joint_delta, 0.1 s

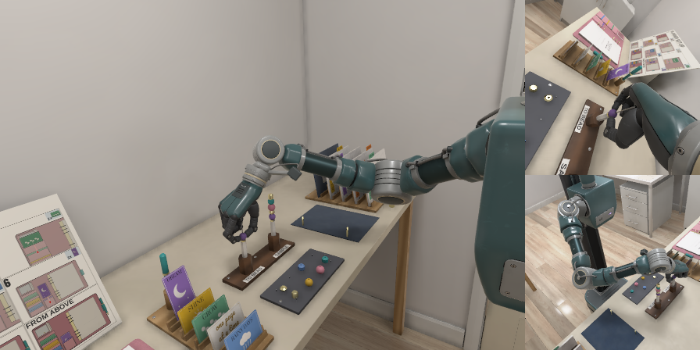R joints 55 27 -45 87 77 -79 -41, 578 -14 88, 8 2 -100, 13 99 3, 5, tips 18 32 106, 18 60 108, 7 44 68, -10 42 61, -22 40 54. Torso joints 611. Base. Camera 91 488 480, 60 -74 -32, -79 -61 -8

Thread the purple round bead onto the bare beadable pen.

R500500500500500500500501t500499500i500501500m500500499r500500500l501500499 B500500500
